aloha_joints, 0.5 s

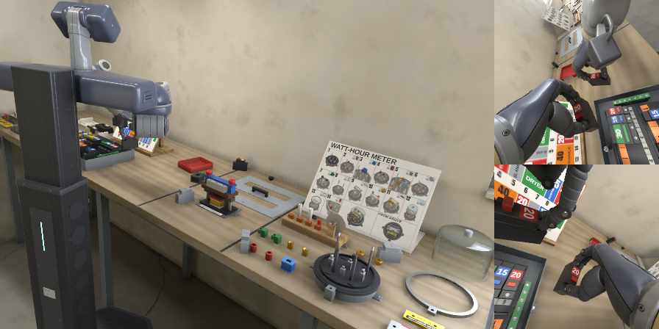R joints -30 95 -103 48 68 -98 112, 504 163 143, 0 0 -100, 81 -59 0, 39, tips 16 18 124, 24 72 125, 6 71 126, -11 42 56, -22 42 51. L joints 39 92 -76 43 118 -98 -83, 579 266 213, 0 0 -100, 5 100 0, 39, tips 15 -16 124, 24 -69 125, 6 -69 125, -10 -43 56, -22 -42 51. Torso joints 587. Base. Camera -914 -833 658, 90 27 -34, 31 -95 9
[0.678, 1.605, -1.325, 0.748, 2.060, -1.714, -1.450, 0.40, 0.015, -0.016, 0.124, 0.024, -0.069, 0.125, 0.006, -0.069, 0.125, -0.010, -0.043, 0.056, -0.022, -0.042, 0.051, -0.520, 1.660, -1.799, 0.843, 1.187, -1.717, 1.962, 0.40, 0.016, 0.018, 0.124, 0.024, 0.072, 0.125, 0.006, 0.071, 0.126, -0.011, 0.042, 0.056, -0.022, 0.042, 0.051, 0.587, 0.000, 0.000, 0.000]

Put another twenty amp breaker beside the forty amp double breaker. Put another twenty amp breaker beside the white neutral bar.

[0.675, 1.607, -1.325, 0.757, 2.060, -1.710, -1.439, 0.25, 0.016, -0.038, 0.120, 0.023, -0.058, 0.122, 0.006, -0.059, 0.121, -0.010, -0.043, 0.056, -0.022, -0.042, 0.051, -0.506, 1.664, -1.797, 0.864, 1.188, -1.717, 1.968, 0.25, 0.017, 0.039, 0.119, 0.023, 0.062, 0.123, 0.006, 0.060, 0.122, -0.011, 0.043, 0.055, -0.022, 0.042, 0.051, 0.587, 0.014, 0.072, 0.233]
